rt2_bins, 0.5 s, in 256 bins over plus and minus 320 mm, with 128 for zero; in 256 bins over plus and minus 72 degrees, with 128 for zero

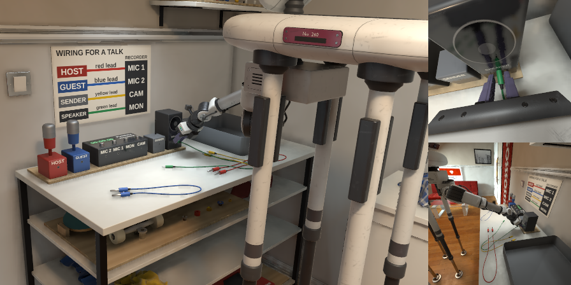R 870 -250 60, 70 1 -71, 1 -100 -1, 21. Base. Camera -467 974 600, 65 -71 -29, -73 -69 5

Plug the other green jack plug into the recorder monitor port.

0 123 128 133 128 128 129 189 128 128 128
